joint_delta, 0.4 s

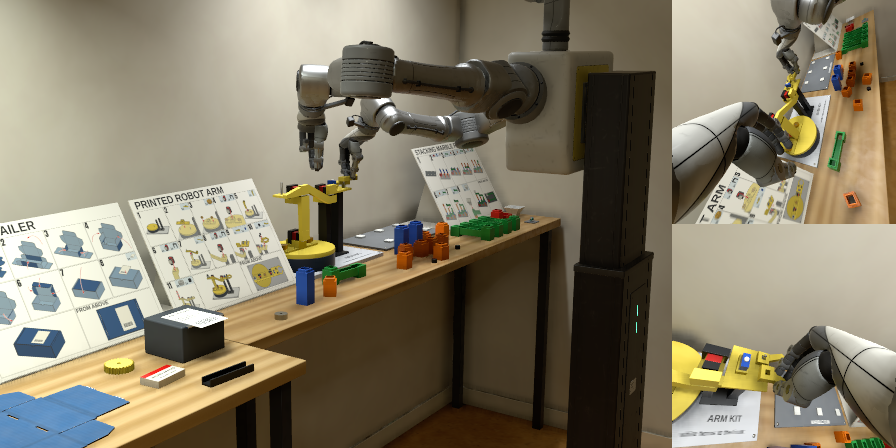R joints 62 27 -61 103 31 -106 96, 673 -39 243, 0 2 -100, 92 -39 -1, 6, tips 17 39 133, 24 62 135, 6 61 135, -11 47 60. L joints 48 93 -48 131 91 -47 5, 532 315 322, 0 0 -100, -67 74 0, 20, tips 16 -32 134, 25 -68 135, 7 -69 135, -11 -44 71. Torso joints 815. Base. Camera -759 2057 604, 57 -80 -20, -82 -58 0

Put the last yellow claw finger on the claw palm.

R493498495496493507501494t499528488i498483492m500487493r500500500 L500500500500500500500501t500501500r500500499 B500500500
